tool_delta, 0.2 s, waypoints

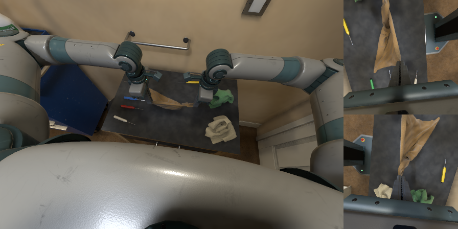R 120 549 305, -9 100 2, 16 -1 99, 2. L -109 543 320, 9 100 -1, -15 0 -99, 2. Base. Camera 1470, 0 91 41, 100 0 0

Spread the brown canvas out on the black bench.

R503481473501499500501 L500509476500500500501 B500500500
